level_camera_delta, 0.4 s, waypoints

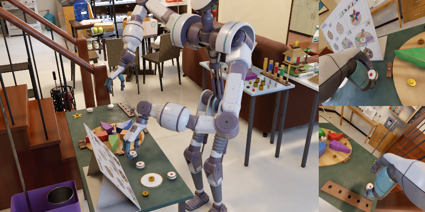R -332 855 2063, 0 100 0, -89 0 -46, 66, tips 21 15 154, 30 101 155, 6 101 154. L -181 978 1458, 0 100 0, 57 0 82, 36, tips 21 -29 153, 30 -85 155, 6 -86 155. Camera 1819, -1 43 90, 100 3 0

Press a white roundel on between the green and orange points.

R500500500500500500501t500499500i500500500 L475461567500500500486t503471492i499520494m501512496
